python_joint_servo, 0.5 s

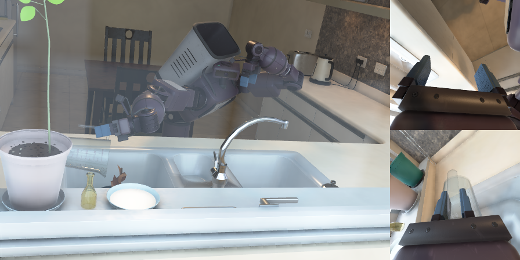R joints -44 97 72 36 34 -82 -72, 309 -1023 344, -69 -67 -27, -57 73 -37, 22. L joints 147 28 -45 110 -61 115 -55, 451 -82 411, 0 0 -100, 0 100 0, 94. Torso joints 55. Camera 1223 -2114 919, -42 84 -35, 86 49 14
right.servo_j([-0.776, 1.696, 1.252, 0.622, 0.594, -1.439, -1.251])
right.gripper.move(0.022)
left.servo_j([2.563, 0.491, -0.778, 1.920, -1.060, 2.011, -0.954])
left.gripper.move(0.094)
torso.move(0.055)

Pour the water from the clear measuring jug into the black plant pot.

right.servo_j([-0.706, 1.621, 1.435, 0.592, 0.651, -1.574, -1.234])
right.gripper.move(0.000)
